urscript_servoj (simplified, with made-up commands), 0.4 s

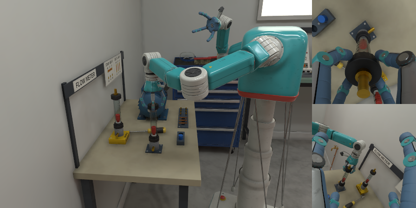R joints 54 34 -17 139 66 -58 134, 343 -9 566, 29 95 -7, 89 -30 -34, 126, tips 0 -73 123, 72 0 123, 0 72 123, -72 0 123. L joints 46 60 -37 97 -106 101 156, 467 367 232, -1 1 -100, -47 88 1, 50, tips 0 31 123, 32 0 123, 0 -33 123, -31 0 123. Torso joints 545. Base. Camera -10 1284 628, 42 -84 -35, -90 -44 -2
right: servoj([0.9364, 0.5862, -0.3032, 2.4188, 1.1509, -1.0207, 2.3312])
right: rq_move(0)
right: set_thumb([0.000, -0.073, 0.123])
right: set_index([0.072, 0.000, 0.123])
right: set_middle([0.000, 0.072, 0.123])
right: set_ring([-0.072, 0.000, 0.123])
left: servoj([0.8083, 1.0515, -0.6543, 1.6907, -1.8495, 1.7554, 2.7146])
left: rq_move(153)
left: set_thumb([0.000, 0.031, 0.123])
left: set_index([0.032, 0.000, 0.123])
left: set_middle([0.000, -0.033, 0.123])
left: set_ring([-0.031, 0.000, 0.123])
set_torso([0.545])
set_base([0.000, 0.000, 0.0000])

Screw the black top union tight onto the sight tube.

right: servoj([0.9367, 0.5863, -0.3027, 2.4196, 1.1508, -1.0212, 2.3319])
left: servoj([0.8448, 1.0882, -0.7231, 1.6951, -1.8079, 1.7078, 1.9226])
left: rq_move(194)
left: set_thumb([0.000, 0.011, 0.115])
left: set_index([0.003, 0.000, 0.112])
left: set_middle([0.000, -0.005, 0.112])
left: set_ring([-0.005, 0.000, 0.112])
